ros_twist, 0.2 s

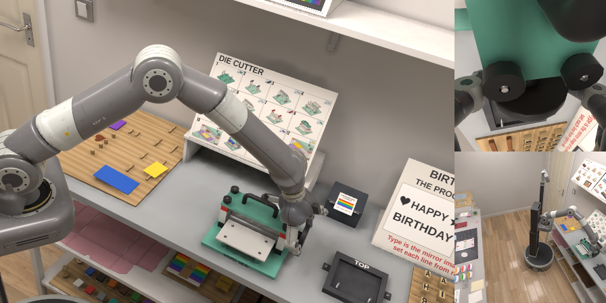R 751 -273 98, 36 -13 -92, 78 58 23, 77, tips 0 -53 176, 30 97 176, 0 48 178, -30 103 174. Camera 45 -854 1011, 45 66 -60, 88 -46 15

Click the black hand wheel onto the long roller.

twist: {linear: {x: -0.014, y: 0.018, z: 0.004}, angular: {x: 0.00, y: 0.00, z: 0.00}}
gripper: {position: 0.062}
thumb: {thumb_x: 0.000, thumb_y: 0.000, thumb_z: 0.000}
index: {index_x: 0.000, index_y: 0.000, index_z: 0.000}
middle: {middle_x: 0.000, middle_y: 0.000, middle_z: 0.000}
ring: {ring_x: 0.000, ring_y: 0.000, ring_z: 0.000}
